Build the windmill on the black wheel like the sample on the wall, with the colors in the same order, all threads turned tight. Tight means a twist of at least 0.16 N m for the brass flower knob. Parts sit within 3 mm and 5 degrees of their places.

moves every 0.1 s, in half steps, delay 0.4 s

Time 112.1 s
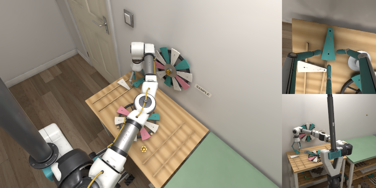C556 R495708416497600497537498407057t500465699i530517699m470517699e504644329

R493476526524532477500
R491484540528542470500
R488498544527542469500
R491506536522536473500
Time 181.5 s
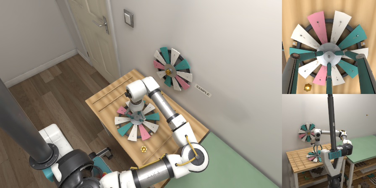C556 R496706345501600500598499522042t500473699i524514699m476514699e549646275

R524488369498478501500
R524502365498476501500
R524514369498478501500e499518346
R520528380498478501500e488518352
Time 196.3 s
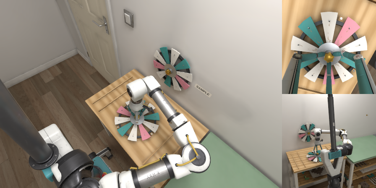C556 R496705345500600500409500459029t500479698i518510699m481511699e549643274

R498498501500548500500
R498498501500548500500
R498498501500548500500
R498498501500548500500
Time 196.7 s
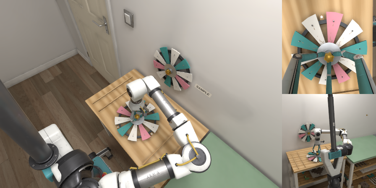C556 R496705345500600500400500501029t500479698i518510699m482510699e549641274

R498498501500548500500
R498498501499548498500
R498498501500546500500
R498498501500532500500
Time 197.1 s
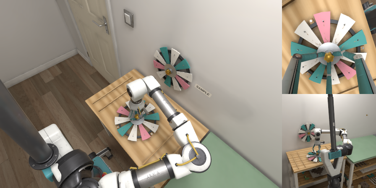C556 R496706345500600500405500530028t500479698i518510699m482510698e549641274

hold
hold
hold
R497498499500496500500t500505499i490496497m507494498
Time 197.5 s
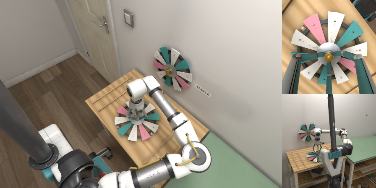C556 R496706345500600500417500556028t500479698i518510699m482510698e548640274

R497498499500484500500t500502499i497499499m502498499
R497498499500442500500t500499500i501500500m499500500
R498498501501398497500t500499500i501500500m499501500e501504497
R498498501501366497500t500498500i502500500m499501500
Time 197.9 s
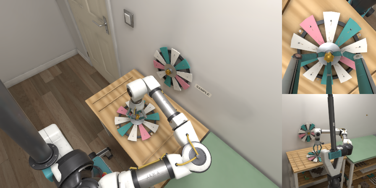C556 R496706345500600500421500562028t500479698i518510699m482510698e549640274

R497496499499356498500t500498500i502500500m499502500
R497498499500354500500
R498498501500352500500i502501500m499501500
R497498499500352500500t500499500
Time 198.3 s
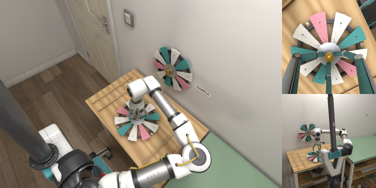C556 R496706345500600500404500528032t500478698i520511699m480511699e549641274

R497498499499352498500t500498500i501501500m498501500e502508499
R496498500499352498500t500498501i501501500m498501501
R497498499500352500500
R497498499500354500500
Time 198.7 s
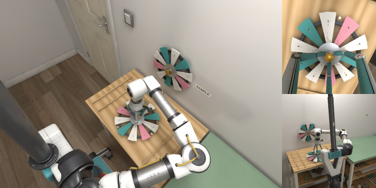C556 R497705345500600500418500443036t500476698i522512699m479512699e549643274

R497498499500354500500
R496498502500354500500e501508497
R496498502500352500500
R498498501500352500500
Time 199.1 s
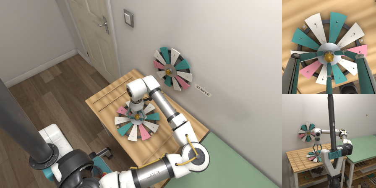C556 R496705345500600500492500400040t500474699i523513699m477513700e549644275

R497498499500352500500
R497498499500352500500
R497498499500354500500e503506496
R497498499500354500500
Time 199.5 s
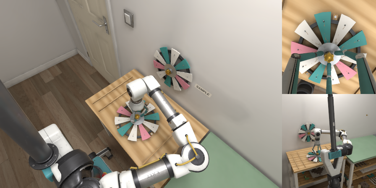C556 R496705345500600500572500431040t500474699i523513699m477513700e549646275

R498498501500354500500
R498498501500352500500
R496498502500352500500
R497498499500352500500
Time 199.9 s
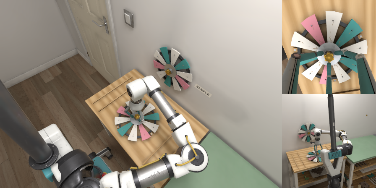C556 R496706345500600500599500512040t500474699i523513699m477513700e549647275

R497498499500360500500e500504496
R497498499500402500500
R497496499500450500500
hold
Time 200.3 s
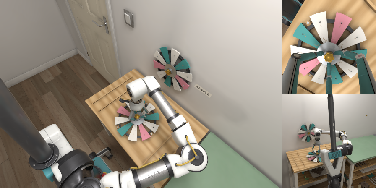C556 R496705345500600500554500584040t500474699i523513699m477513700e549649276

R498498501
hold
Rt500503500i498499500m502498500
R496498500501504497500t500508500i493496500m507496500
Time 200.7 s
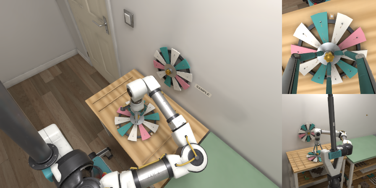C556 R496705345500600500502500600040t500474699i523513699m477513700e549649275

R496498500501516497500t500501500i499500500m502499500
R496498500500556500500t500505499i493497499m507496498
R498498501500600500500t500509497i489494496m511494496
R497500499500632500500t500507498i492496498m508495498
R497498499500644500500t500507498i492496498m508494498
